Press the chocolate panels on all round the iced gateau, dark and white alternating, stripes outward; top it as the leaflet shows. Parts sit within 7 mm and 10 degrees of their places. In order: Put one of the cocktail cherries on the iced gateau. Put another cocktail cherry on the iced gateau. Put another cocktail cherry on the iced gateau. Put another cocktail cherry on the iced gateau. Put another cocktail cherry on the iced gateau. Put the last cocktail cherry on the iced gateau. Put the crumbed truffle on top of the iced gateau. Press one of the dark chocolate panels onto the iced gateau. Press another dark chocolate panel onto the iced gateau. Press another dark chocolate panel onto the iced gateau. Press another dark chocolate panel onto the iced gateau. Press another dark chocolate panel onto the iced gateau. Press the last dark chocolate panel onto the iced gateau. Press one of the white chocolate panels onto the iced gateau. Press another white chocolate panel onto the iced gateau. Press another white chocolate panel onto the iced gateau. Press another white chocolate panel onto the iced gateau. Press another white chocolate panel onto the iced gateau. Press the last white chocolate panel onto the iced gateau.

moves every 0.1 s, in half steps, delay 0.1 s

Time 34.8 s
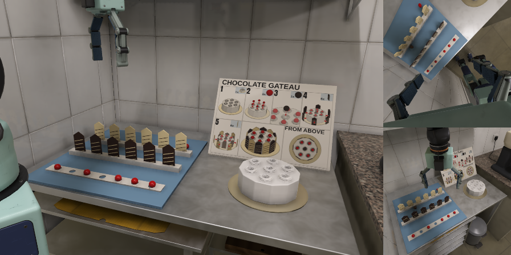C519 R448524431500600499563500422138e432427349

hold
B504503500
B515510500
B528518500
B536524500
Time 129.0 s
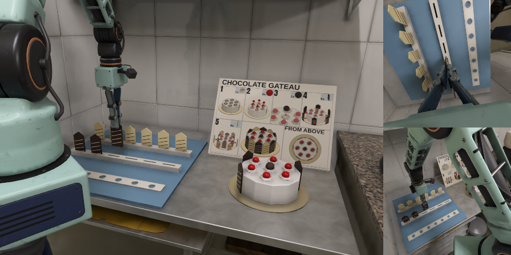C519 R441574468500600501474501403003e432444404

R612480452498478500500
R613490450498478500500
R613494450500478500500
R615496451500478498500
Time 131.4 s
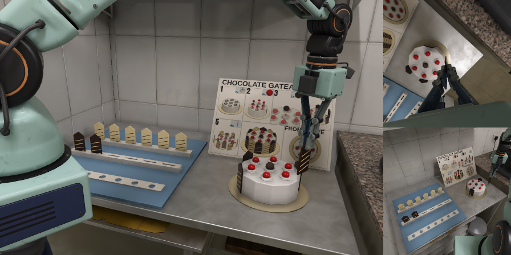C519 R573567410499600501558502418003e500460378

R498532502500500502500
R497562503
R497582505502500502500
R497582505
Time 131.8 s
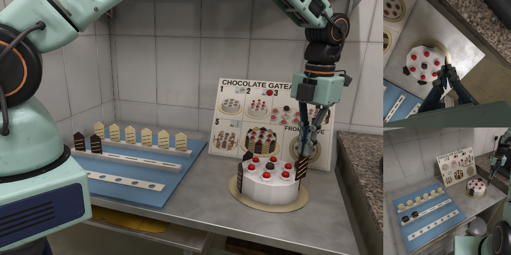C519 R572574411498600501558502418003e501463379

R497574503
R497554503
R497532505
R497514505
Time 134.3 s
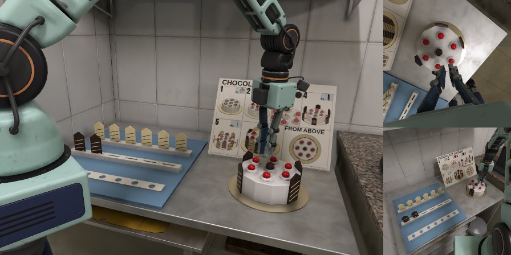C519 R547577423499600501546502411012e488453386

R379498550500520502500
R377500551500520502500
R377500551500522502500
R379498550500522502500
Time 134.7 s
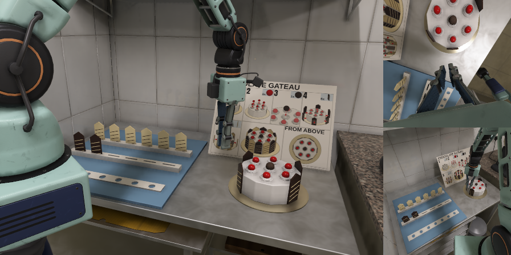C519 R520576434499600501531501405012e473446392

R381498550500520500500
R377500551500520500500
R377500551500522502500
R377500551500522502500
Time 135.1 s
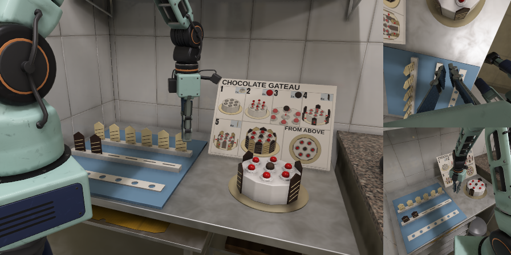C519 R494576445500600501516501401012e458442396

R377498550500522502500
R377498550500522502500
R379498550502522500500
R379500550502520500500
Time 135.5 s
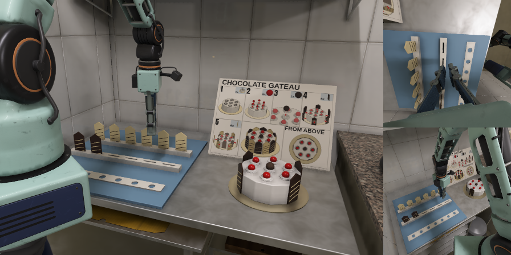C519 R464576457500600500497500400012e440442401

R379500550500520502500
R379500550500522502500
R379502550500522500500
R381506548500520500500
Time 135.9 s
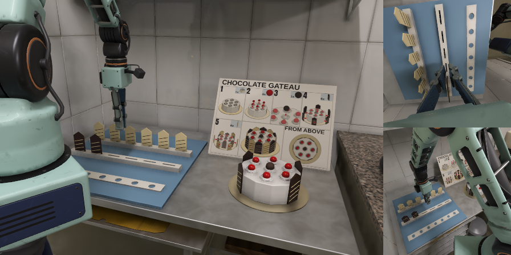C519 R441576467500600500483500401012e430445405

R402512538502516502500
R435516527502512502500
R466510515
R489504506
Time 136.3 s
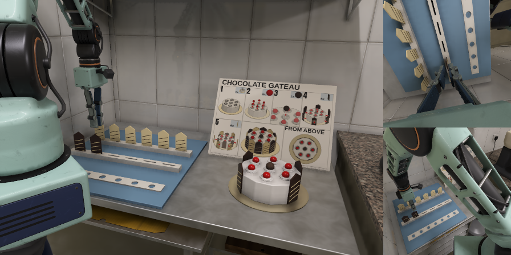C519 R420578475500600500471500404012e418450409

hold
hold
hold
R502500500500502500500
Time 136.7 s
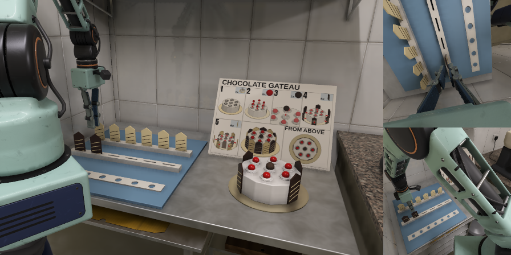C519 R419579476500600500470500405012e418451410

R502510500
R502530500
R502544500
R502542500
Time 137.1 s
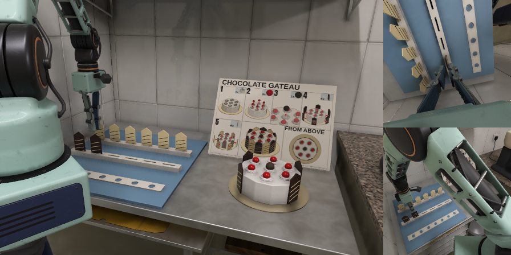C519 R419583476500600500469500405012e418452411

R500532500
R500524500
R500516500
hold
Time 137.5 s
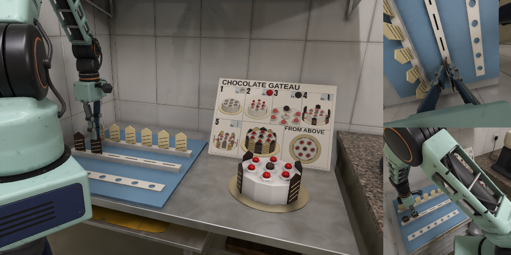C519 R419589476500600500469500405012e417456414

hold
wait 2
R500500500500500500488
hold
hold
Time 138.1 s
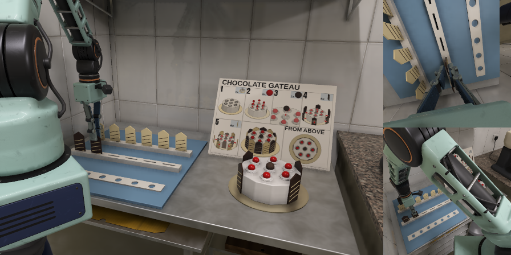C519 R419590476500600500469500405012e417457415

hold
hold
hold
R500494500
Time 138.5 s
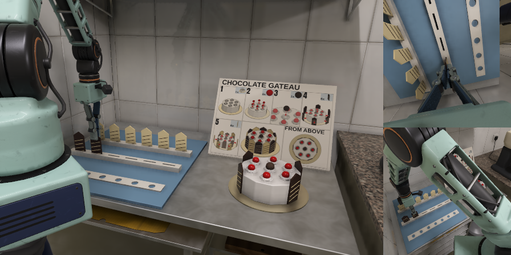C519 R419590476500600500469500405003e417457415

R500468500
R506438499500496500500
R534418495500480500500
R566416489498462500500
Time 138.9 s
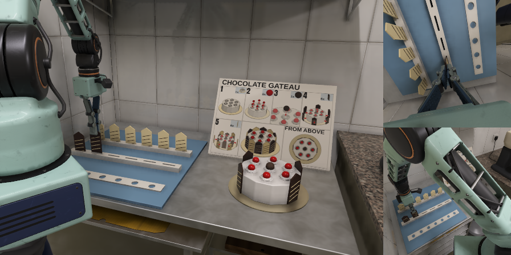C519 R419583476500600500471500404003e418453412

R595434485498446500500
R612460485498436500500
R622480483498430500500
R627490482498428500500
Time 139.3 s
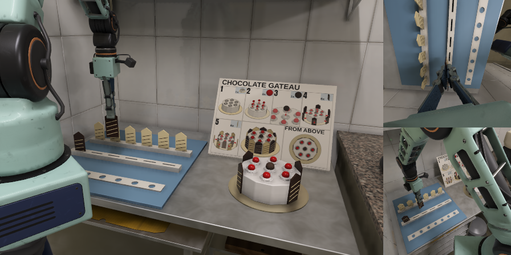C519 R438569473500600500508500400003e430445405

R623496481500430500500
R622496483500428498500
R627496482500426498500
R625496481498428498500
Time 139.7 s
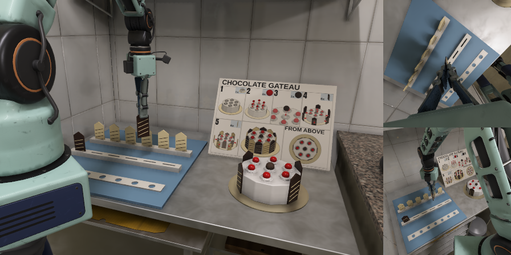C519 R465567469500600500558500419003e447444402

R627498482498428500500
R622498483500428500500
R627496482500426500500
R625496481500426498500
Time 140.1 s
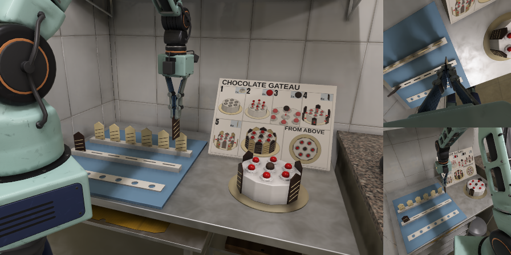C519 R492566465499600499592500460003e463447400

R625496481500426498500
R622496483500428500500
R625496481500428500500
R627498482500428498500
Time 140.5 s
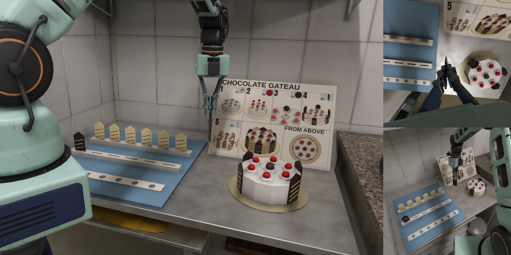C519 R519565461499600499599501514003e479453397

R622498483500428498500
R625496481500426498500
R622500483500428500500
R618504484500432500500
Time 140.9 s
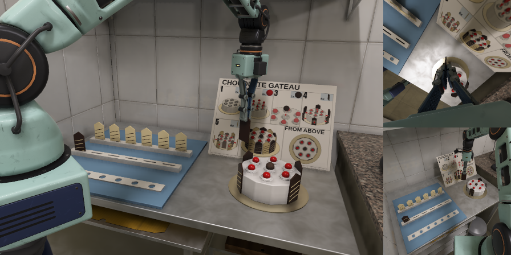C519 R546565457499600499577501563003e494465394

R597510486500444498500
R567514492500460498500
R535508497500478498500
R512504501500492498500
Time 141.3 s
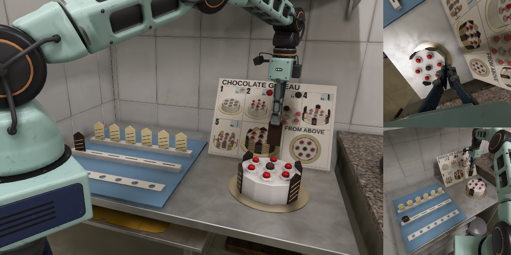C519 R568567454499600499543502590003e505486395

hold
hold
hold
R498530500498500502500
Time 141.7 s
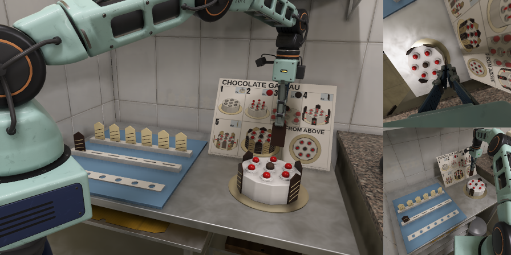C519 R569567454500600499542501591003e505485395

R497562497
R497584497
R499584496
R499572496500498500500
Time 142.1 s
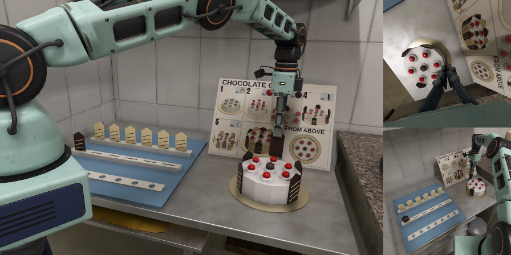C519 R568580453499600498542503591003e507492396

R499554496
R497534493
R497514493
R497502493
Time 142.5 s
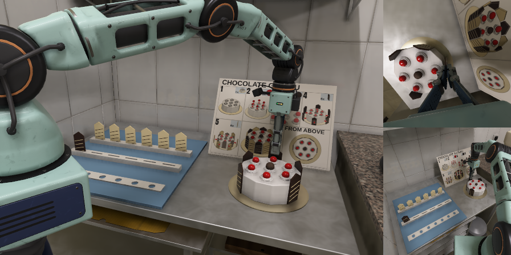C519 R568591452498600498541503591003e508495396

R495500493
R497500493
R497500495
R499500496
